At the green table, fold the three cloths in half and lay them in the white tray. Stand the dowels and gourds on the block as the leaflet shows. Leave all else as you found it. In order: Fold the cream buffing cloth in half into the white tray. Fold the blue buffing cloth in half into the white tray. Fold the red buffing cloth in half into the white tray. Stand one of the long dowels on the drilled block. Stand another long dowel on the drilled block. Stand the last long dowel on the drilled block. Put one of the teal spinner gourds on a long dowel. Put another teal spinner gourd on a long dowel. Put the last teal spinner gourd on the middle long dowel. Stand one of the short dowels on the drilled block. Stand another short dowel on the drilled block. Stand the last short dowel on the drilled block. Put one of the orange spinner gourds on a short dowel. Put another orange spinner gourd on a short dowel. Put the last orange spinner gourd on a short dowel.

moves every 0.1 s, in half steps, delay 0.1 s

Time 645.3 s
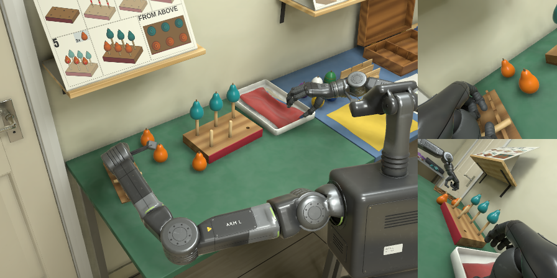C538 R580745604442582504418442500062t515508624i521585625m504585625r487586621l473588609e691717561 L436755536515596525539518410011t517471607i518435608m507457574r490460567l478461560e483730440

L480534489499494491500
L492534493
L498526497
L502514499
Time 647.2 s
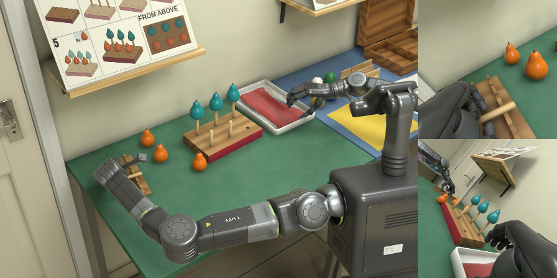C538 R580745604442582503418442500062t515508624i521585625m504585625r487586621l473588609e691717561 L432767534521594526543515411011t517471607i518435608m507457574r490460567l478461560e482729442

L503498498
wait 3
Lt500495500i501506500
hold
hold
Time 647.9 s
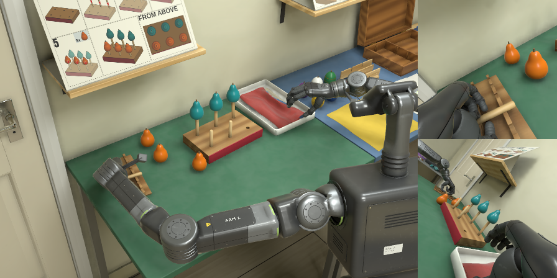C538 R580745604442582503418442500062t515508624i521585625m504585625r487586621l473588609e691717561 L432767534521594526543515411007t518469607i518437608m507457574r490460567l478461560e482729442

Lt500498500i500506500
Li500506500
Lt500501500i500503500
Lt500500499i500502498r500500499l501500499
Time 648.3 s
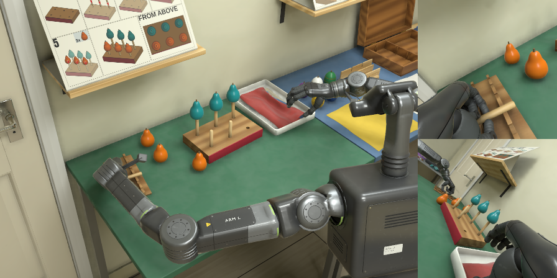C538 R580745604442582503418442500062t515508624i521585625m504585625r487586621l473588609e691717561 L432767534521594526543515411002t517467607i518443609m507457574r490460567l478461560e482729442

Lt501498498i501503497m500500497r500500497l501500497
hold
Lt500496498i501504498m500500497r500500497
Lm500500497r500500497l501500497
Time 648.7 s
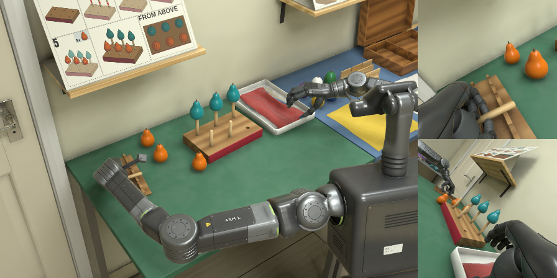C538 R580746604442582503418442500062t515508624i521585625m504585625r487586621l473588609e691717561 L432767534521594526543515411001t518466606i519443608m507457571r490460564l479461558e482729442

Lm500500497r500500497
Lm500500497r500500497
Lm500500497r500500497l500500498
hold
hold
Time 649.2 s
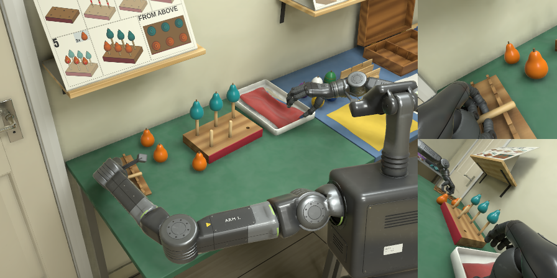C538 R580745604442582503418442500062t515508624i521585625m504585625r487586621l473588609e691717561 L432767534521594526543515411001t518466606i519443608m507457567r490460560l479461554e482729442

Lm500499498r500499499l500499499
hold
hold
Li500505498r499499499l500499499
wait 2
Lt500498499i501505498r500498499
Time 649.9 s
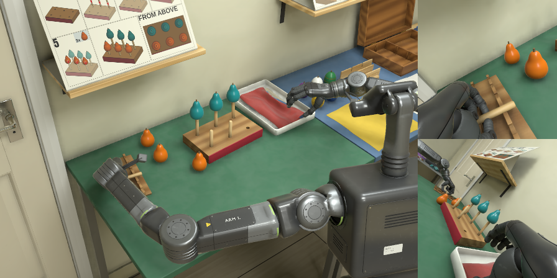C538 R580745604442582503418442500062t515508624i521585625m504585625r487586621l473588609e691717561 L432767534521594526543515411001t518466606i518443608m507456564r490459558l478459552e482729442

hold
hold
L503488498
L503480498
L503476498
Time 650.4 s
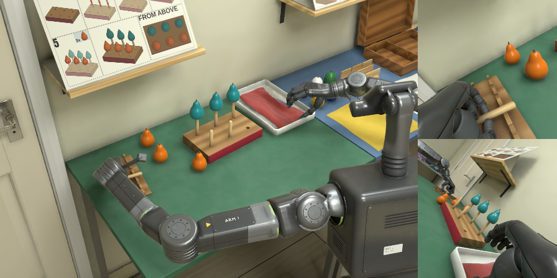C538 R580746604442582503418442500062t515508624i521585625m504585625r487586621l473588609e691717561 L432766534521594526543515411001t518466606i519444608m507456564r490457557l478459552e482729442

L502476499
L502478499
L503478498
L503484498
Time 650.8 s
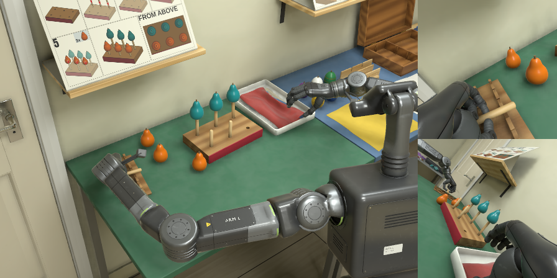C538 R580745604442582503418442500062t515508624i521585625m504585625r487586621l473588609e691717561 L431762534521594526543515411001t518466606i519444608m507456564r490457557l478459552e482729442

hold
hold
hold
L503484498501502502500
L505472497500502504500
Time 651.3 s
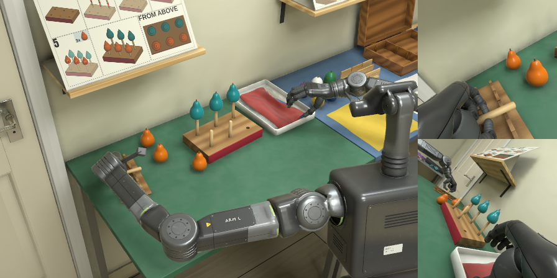C538 R580746604442582503418442500062t515508624i521585625m504585625r487586621l473588609e691717561 L432761534521594526543515411001t518466606i519444608m507456564r490457557l478459552e482728442

L507458496501502506500
L512450497501504509500
L519452501503506512500e499496494
L526462506502510515500
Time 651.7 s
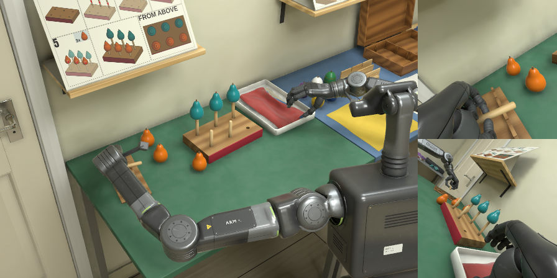C538 R580745604442582503418442500062t515508624i521585625m504585625r487586621l473588609e691717561 L433753534516595526540518410001t518466606i519444608m507456564r490457557l478459552e482729442

L537472511501510518500
L545474518503510517500
L550480519503510517500
L550482519502508515500
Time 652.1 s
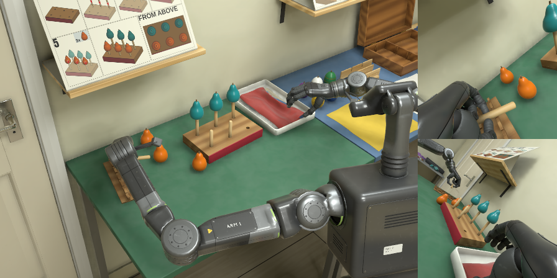C538 R580745604442582503418442500062t515508624i521585625m504585625r487586621l473588609e691717562 L440748537507596527531523408001t518466606i519444608m507456564r490457557l478459552e483730440

L550482519502508515500
L550482519503510517500
L550484519503510517500
L550484519503510517500
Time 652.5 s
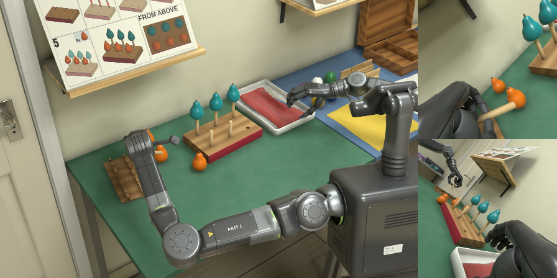C538 R580745604442582503418442500062t515508624i521585625m504585625r487586621l473588609e691717562 L450745542497596528522528407001t518466606i519444608m507456564r490457557l478459552e483732438

L549484518503510517500
L552482518504510519500
L554482517504510519500
L553484516502510520500
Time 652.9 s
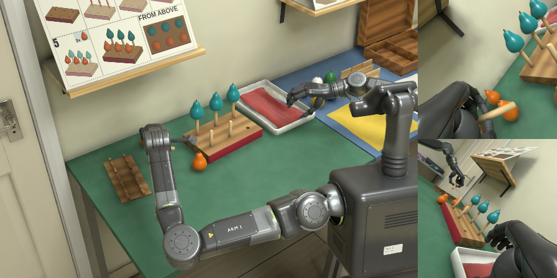C538 R580745604442582503418442500062t515508624i521585625m504585625r487586621l473588609e691717562 L459742546486594530512532406001t518466606i519444608m507456564r490457557l478459552e483733438

L551484517501510518500
L551484517503510517500
L553484516503510517500
L553486516503510517500
